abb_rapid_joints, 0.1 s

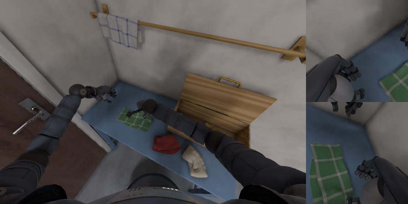R joints 38 8 -63 86 14 -68 40, 527 68 89, 0 -1 -100, 91 42 0, 54, tips 15 12 124, 21 81 125, 4 81 125, -13 82 122, -27 84 109. L joints 24 36 -19 89 56 -58 -14, 599 264 143, 8 -14 -99, -88 45 -14, 25, tips 15 -27 124, 21 -67 125, 4 -66 125, -13 -67 121, -27 -69 109. Torso joints 775. Base. Head 0 52. Camera 125 0 719, 61 0 -79, 0 -100 0
T_ROB_R: MoveAbsJ [37.8,8.2,-63.2,86.3,14.0,-67.8,39.6], vmax, fine, tool0;
T_ROB_R: g_MoveTo 53.7;
T_ROB_R: Set_thumb [14.9,12.4,124.2];
T_ROB_R: Set_index [20.7,81.1,125.1];
T_ROB_R: Set_middle [3.8,81.1,125.1];
T_ROB_R: Set_ring [-12.7,82.2,121.8];
T_ROB_R: Set_little [-27.3,83.7,109.1];
T_ROB_L: MoveAbsJ [23.9,36.4,-19.0,88.5,56.0,-57.9,-14.0], vmax, fine, tool0;
T_ROB_L: g_MoveTo 24.5;
T_ROB_L: Set_thumb [14.7,-26.9,124.1];
T_ROB_L: Set_index [20.6,-66.6,125.4];
T_ROB_L: Set_middle [4.0,-66.2,125.1];
T_ROB_L: Set_ring [-12.7,-66.9,121.5];
T_ROB_L: Set_little [-27.4,-69.1,109.0];
Set_torso [775.0];
Set_base [0.0,0.0,0.0];
Set_head [0.0,52.1];

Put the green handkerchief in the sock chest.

T_ROB_R: MoveAbsJ [39.3,8.5,-63.9,84.8,19.0,-63.9,33.3], vmax, fine, tool0;
T_ROB_R: g_MoveTo 54.1;
T_ROB_R: Set_thumb [15.0,12.8,124.4];
T_ROB_R: Set_index [20.7,80.4,125.1];
T_ROB_R: Set_middle [3.8,80.8,125.0];
T_ROB_R: Set_ring [-12.8,82.5,121.8];
T_ROB_R: Set_little [-27.3,83.5,109.2];
T_ROB_L: g_MoveTo 24.7;
T_ROB_L: Set_thumb [14.8,-27.2,124.3];
T_ROB_L: Set_index [20.8,-67.2,125.0];
T_ROB_L: Set_middle [4.0,-66.2,125.3];
T_ROB_L: Set_ring [-12.7,-66.1,122.0];
T_ROB_L: Set_little [-27.4,-69.2,109.0];
